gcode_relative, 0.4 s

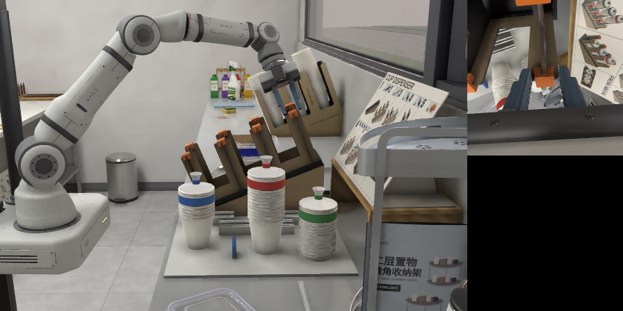R 696 220 317, 34 -40 -85, 93 3 36, 33. Camera 602 -1214 573, -5 96 -26, 100 5 -1

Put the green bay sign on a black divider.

G91 G1 X-7.1 Y4.3 Z10.6
